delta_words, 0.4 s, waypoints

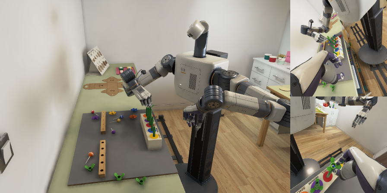R 30 581 1162, 29 95 15, 60 -6 -80, 3, tips 15 31 124, 16 54 125, 7 44 67, -10 41 60, -21 40 54. L 232 530 851, -2 100 0, 41 1 -91, 23, tips 15 -28 125, 24 -66 125, 6 -66 125, -10 -40 66, -21 -39 59. Base. Camera 806, 0 41 91, 100 -1 0

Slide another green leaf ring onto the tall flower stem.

R left 1 down 11 tipaway 1 cw 1 tipright 1 close 3t501504499i500496499m500500500r500501499l500501499 L right 0 open 1t500500500m500500500r500500500l500500500
